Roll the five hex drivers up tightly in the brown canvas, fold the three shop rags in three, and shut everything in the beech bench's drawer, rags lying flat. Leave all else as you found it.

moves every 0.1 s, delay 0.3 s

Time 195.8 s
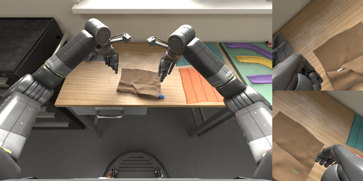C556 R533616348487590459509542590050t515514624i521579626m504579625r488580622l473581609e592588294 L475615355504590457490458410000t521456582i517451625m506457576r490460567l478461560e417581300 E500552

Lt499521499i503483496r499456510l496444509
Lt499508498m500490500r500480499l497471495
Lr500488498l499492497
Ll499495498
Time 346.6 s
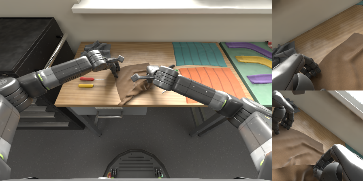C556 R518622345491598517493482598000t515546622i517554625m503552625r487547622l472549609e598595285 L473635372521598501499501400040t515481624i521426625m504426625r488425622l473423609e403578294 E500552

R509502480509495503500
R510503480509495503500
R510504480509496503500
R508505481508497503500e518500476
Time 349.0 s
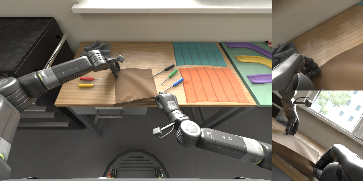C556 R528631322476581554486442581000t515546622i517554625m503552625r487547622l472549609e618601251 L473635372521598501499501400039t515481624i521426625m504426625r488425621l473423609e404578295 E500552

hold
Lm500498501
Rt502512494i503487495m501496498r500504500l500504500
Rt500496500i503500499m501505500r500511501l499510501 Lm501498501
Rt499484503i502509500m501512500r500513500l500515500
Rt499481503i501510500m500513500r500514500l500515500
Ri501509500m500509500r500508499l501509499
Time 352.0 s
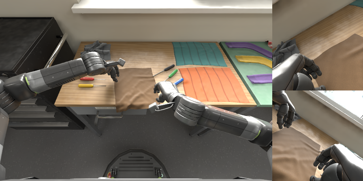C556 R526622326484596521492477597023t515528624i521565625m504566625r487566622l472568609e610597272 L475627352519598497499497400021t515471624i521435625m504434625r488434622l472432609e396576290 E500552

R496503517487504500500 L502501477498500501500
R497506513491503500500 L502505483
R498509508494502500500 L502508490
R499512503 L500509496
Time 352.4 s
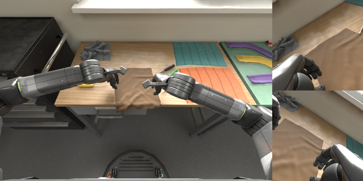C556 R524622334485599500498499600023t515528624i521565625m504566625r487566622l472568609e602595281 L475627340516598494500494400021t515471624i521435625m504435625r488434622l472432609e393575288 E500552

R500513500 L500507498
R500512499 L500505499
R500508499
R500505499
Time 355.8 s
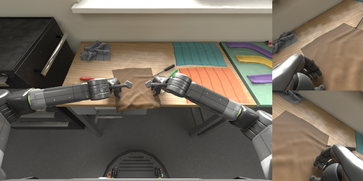C556 R526634337483598499492500600023t515528624i521565625m504566625r487566622l472568609e605598276 L479634334517599501508499400021t515471624i521435625m504435625r488434622l472432609e396583287 E500552

hold
Lm500499500
Rm500500501
L499500500
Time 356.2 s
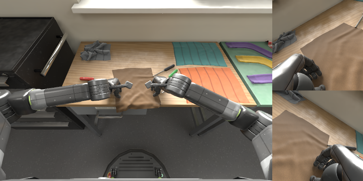C556 R525635337483598499492500600023t515528624i521565625m504565625r487566622l472568609e605598276 L479635334517599501508500400021t515471624i521435625m504435625r488434622l472432609e396583287 E500552

R498500499 L498500500
R495500499500501500500 L495500501500502500500m499500501
R492500499500503500500 L492500503500503500500
R490500499500504500500 L488501504501503500500m500499501r500502500l500502500
R487500499499504500500m500502501 L487502505501504499500r499500500l500501500
R488499498499504500500 L486502505500504499500r500499500
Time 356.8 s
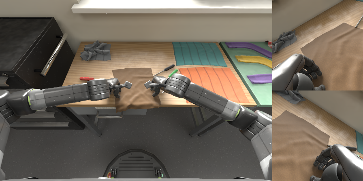C556 R524635337483598499494500600022t515528624i521565625m504564625r487566622l472568609e603599277 L477635335517599501506500400021t515471624i521435625m504436625r488434622l472432609e394582286 E500552

R488499499500503500500 L487502504499504500500m500497501l500499500
R491499499500502500500 L490502503500503500500
R494500500500502500500 L493502502m499496502
R496500499 L496502501
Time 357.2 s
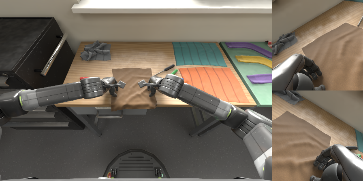C556 R520635337483598499499501600023t515528624i521565625m504565625r487566622l472568609e599601279 L473635337517598501501501400020t515471624i521435625m504437624r487435621l472433609e391580283 E500552

Lm499495502
L499502499
Rm499501500 Lr500499501
Lm500495502
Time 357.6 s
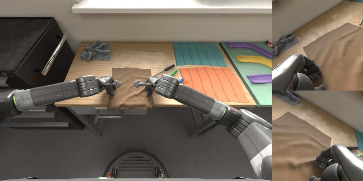C556 R517635337482598500502500600023t515528624i521565625m504566626r487566622l472568609e596602280 L470635338517598501498501400021t515472624i521435625m504436624r488434621l472432609e389579281 E500552

R500499500 L499501499
R501498500 L499500499m500495502
R501495500 L500498500499501500500m500495502
R500492500m501500500 L500494500m500496502
R500489503m501499500 L501491502m500497502
R500488507 L501489506m500501500r500501499
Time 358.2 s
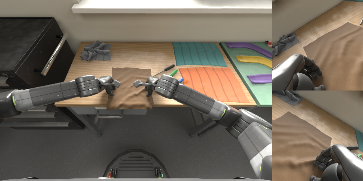C556 R517634337483598500502501600023t515528624i521565625m503566626r487566622l472568609e596602280 L470635338517598501498501400022t515472624i521435625m504434625r488434622l472432609e389579281 E500552

R501490515 L501489513m500504498
R501492523 L502492521500499500500
R500495531 L502494529
R500496537 L503496535e514495516
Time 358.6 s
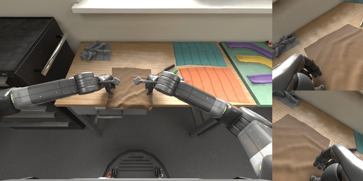C556 R517630339483598500501501600023t515528624i521565625m504565626r487566622l472568609e596601282 L470632340517598500498500400023t515472624i521435625m504431627r488434622l472432609e389577283 E500552

R501497541501500500500 L502497537500500500500
R502497541e487488516 L502496538
R501497538e487488515 L502496536500499500500
R501497533501499500500 L502497531
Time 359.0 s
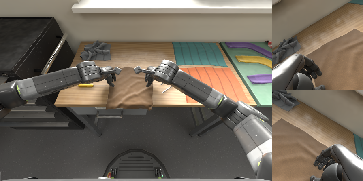C556 R517629353483598499501501600023t515528624i521565625m504565626r487566622l472568609e591597288 L471630353517598500498500400022t515472624i521435625m504434625r488435621l472432609e395575289 E500552

R501498525 L502498523
R501498517 L501497515
R500498509 L500498508
hold
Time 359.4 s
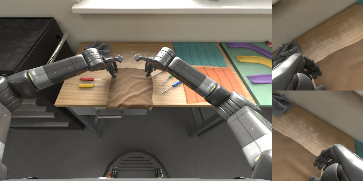C556 R518628369483598499500501600023t515528624i521565625m504565626r487566622l472568609e585593293 L471630368517598499499499400022t515472624i521435625m504434625r488434621l472432609e401575294 E500552

L501499499500500500500
hold
L500499499
R500501499 L500500501
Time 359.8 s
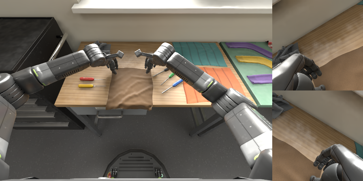C556 R518628372483598500500500600023t515528624i521565625m504565626r487566622l472568609e584593294 L471629371517598499499499400022t515472624i521435625m504434625r488434621l472432609e403574295 E500552

R500503500 L500502504
R499506501 L501504507
R499509502 L501507511
R499510502 L501508512
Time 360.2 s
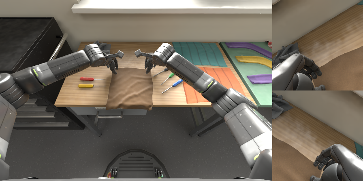C556 R517629372483598500500500600023t515528624i521565625m504565626r487566622l472568609e584593294 L472629372517598499499499400022t515472624i521435625m504434625r488435621l472432609e403575295 E500552

R499509502 L500508511
R499507501 L500505507
R500504499 L500503502
R500501499 L500501500
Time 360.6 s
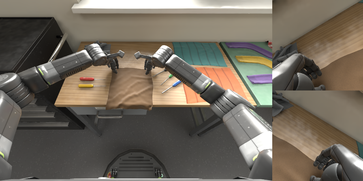C556 R517633373483598500500500600023t515528624i521565625m504565626r487566622l472568609e582594294 L472633376517598499499499400022t515472624i521435625m504434625r488434621l472432609e407576297 E500552

hold
hold
L501499499
hold
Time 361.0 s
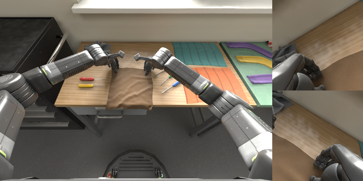C556 R517635374483598500500500600023t515528624i521565625m504565626r487566622l472568609e582595294 L472635378517598499499499400022t515472624i521435625m504434625r488434621l472432609e408577297 E500552

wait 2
L500499499
R500500499 L500500499
R500501499
L501500499
R500501499 L501500499
hold
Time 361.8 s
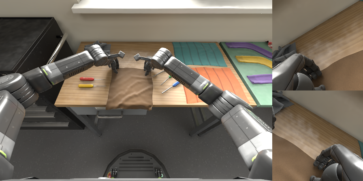C556 R517635374483598500500500600023t515528624i521565625m504565625r487566622l472568609e582595294 L472635378517598499499499400022t515472624i521435625m504434625r488435621l472432609e408577297 E500552

hold
Rm500501500
R500501501 L500500500
R501501504r501500500 L500500502m500500501
R501500507500499500500 L500500505m500500501
R501500509500498500500m499502501r500502500 L500500507500499500500
R500500512 L499500509
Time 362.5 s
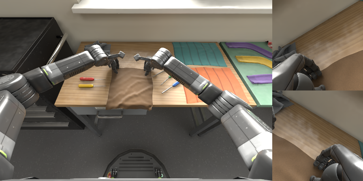C556 R517635375483598500500500600022t515528624i521565625m504564624r487565621l472568609e582595294 L472635378517598499499499400021t515472624i521435625m504435625r488435621l472432609e408577297 E500552

R500501514500498500500m500503502 L499500509m500497501
R501501514500498500500m500503502 L499500510m500496502
R501500514500498500500m500504502 L499500510501499500500m500495502
R501501514500498500500 L499500510
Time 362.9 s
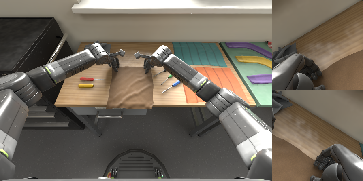C556 R517635380483599500498500600022t515528624i521565625m504564624r488566621l472568609e579593296 L471635382517599499500499400020t515472624i521435625m504438624r488435621l472432609e411577299 E500552

R501501512m500505502 L499500509500499500500m500495502
R501501510500499500500r500500501 L500500508m500494502
R501501508500499500500 L500500506
R501501505m500505502 L499500504m499495502
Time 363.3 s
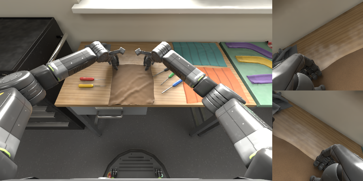C556 R517635386483599499495500600022t515528624i521565625m504564625r488566621l472568609e575591299 L471635386517599500501500400021t515472624i521435625m504436625r488435621l472432609e414577301 E500552

R501501503499499500500
Rm500505502r500501500 Lm499496502
hold
hold
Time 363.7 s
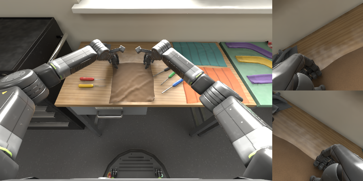C556 R517635389483599499494500600023t515528624i521565625m504565625r488565622l472568609e573589300 L471635388517599500501500400022t515472624i521435625m504434625r488435621l472432609e415577301 E500552

R500500499m499505502 L500500499
R500499499 L500498499
R501496499 L500495499
R501492498m500504502 L500492499m500498501
R502488498m500502501 L499488498m501500499
R503486497501498500500m500497499 L497486496m501503498
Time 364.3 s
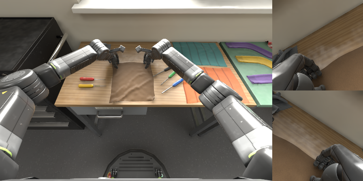C556 R517635389483599498493500600024t515528624i521565625m504567626r488566622l472568609e573589300 L471635388517599500501500400023t515472624i521435625m503432626r488435621l472432609e415576301 E500552

R508485496501496499500m500496498 L493485493500500501500
R513485495500494498500 L489485489500500503500
R520484493500491496500 L484484484500500504500m500501500
R524485491501488496500m500499500 L479485481500500504500
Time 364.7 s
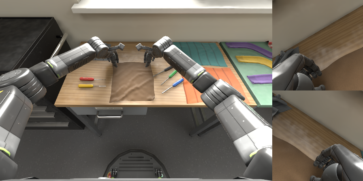C556 R518631388483599499493500600025t515528624i521565625m504569627r488566622l472568609e575588300 L470631387517599500501500400023t515472624i521435625m504432626r488435621l472432609e413575300 E500552

R527484490501487495500 L476484479500501505500
R528484489501486495500 L476484477500501505500
R528484489502486495500 L476484477500501505500e476488487
R528485489502487496500 L476485478500500505500e478487487
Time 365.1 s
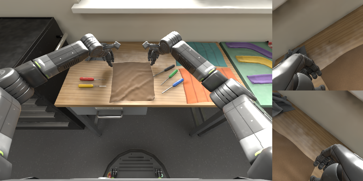C556 R525625386488599498480500598023t515528624i521565625m504566625r488566622l472568609e582586299 L464625382512599500501500400022t515472624i521435625m504434625r488435621l472432609e405572297 E500552

R525486491501488496500 L479487481499500505500
R520489492501490497500 L483489484499501504500
R513493494501493498500 L488492488
R509495496501496499500 L492494492500500502500
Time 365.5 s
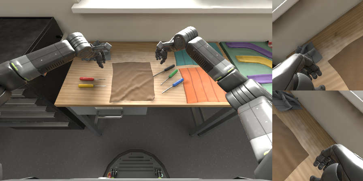C556 R539618381497600499459499591023t515528624i521565625m504565625r488566622l472568609e595582295 L452618371504600501501501400022t515472624i521435625m504434625r488435621l472432609e392566290 E500552

R505496498
hold
hold
hold
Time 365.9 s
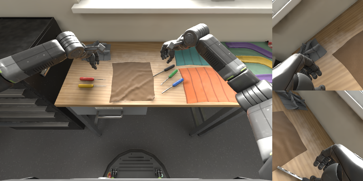C556 R544615379500600501451499587023t515528624i521565625m504565625r488566622l472568609e599581294 L447615367500600500500500400022t515472624i521435625m504434625r488435621l472432609e389565287 E500552

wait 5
Lt500501501i500498501m500501500
R500499499 Lt500510502i499488502m500507496r500504498l501501500
Lt500524502i497474502m501521476r501518485l504513495
Lt500533499i495470499m502521459r502527464l507527478
